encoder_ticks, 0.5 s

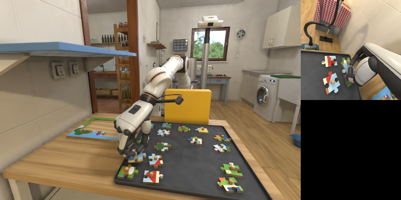R joints 12 45 57 -36 50 22, 864 -205 49, 3 -3 -100, 82 -57 4, 0, tips 24 52 154, 26 79 157, 9 64 89, -14 59 80, -31 59 72. Torso joints 360. Base. Camera 1304 -63 377, -95 -18 -26, -18 98 -1
2179,2559,2699,1642,2620,2297,0,24,52,154,26,79,157,9,64,89,-14,59,80,-31,59,72,360,0,0,2048

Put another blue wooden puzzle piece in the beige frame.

2321,2559,2701,2070,2561,1680,0,25,58,152,27,72,153,9,63,89,-14,61,80,-30,59,72,360,0,0,2048
